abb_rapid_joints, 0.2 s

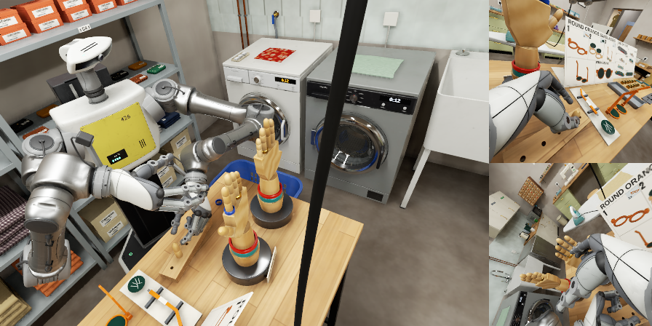R joints 65 31 -5 90 -108 82 -96, 658 -15 324, -10 95 -28, 95 0 -32, 104, tips 9 -10 133, 25 112 135, 7 113 135, -11 113 131. L joints 65 44 -49 111 -130 55 -79, 604 -68 97, 4 -79 -61, -100 -4 -1, 18, tips 15 -27 134, 17 -75 135, 7 -47 80, -11 -44 71. Torso joints 607. Base. Camera 1120 -190 728, -62 45 -65, 67 74 -12
T_ROB_R: MoveAbsJ [65.2,31.0,-5.3,89.6,-107.7,81.8,-95.6], vmax, fine, tool0;
T_ROB_R: g_MoveTo 103.7;
T_ROB_R: Set_thumb [8.8,-9.9,133.1];
T_ROB_R: Set_index [24.9,112.2,134.9];
T_ROB_R: Set_middle [6.5,112.7,135.3];
T_ROB_R: Set_ring [-11.4,113.1,131.4];
T_ROB_L: MoveAbsJ [65.2,44.5,-48.9,111.3,-130.4,54.6,-78.9], vmax, fine, tool0;
T_ROB_L: g_MoveTo 17.7;
T_ROB_L: Set_thumb [14.7,-26.9,134.0];
T_ROB_L: Set_index [16.6,-74.6,135.5];
T_ROB_L: Set_middle [7.1,-47.0,80.1];
T_ROB_L: Set_ring [-10.8,-43.6,71.0];
Set_torso [606.7];
Set_base [0.0,0.0,0.0];

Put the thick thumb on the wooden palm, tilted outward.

T_ROB_L: MoveAbsJ [65.6,44.5,-49.2,111.2,-130.2,55.1,-79.2], vmax, fine, tool0;
T_ROB_L: Set_thumb [14.3,-26.8,133.9];
T_ROB_L: Set_index [15.8,-74.5,135.4];
T_ROB_L: Set_middle [7.0,-47.1,80.3];
T_ROB_L: Set_ring [-10.8,-43.7,70.7];
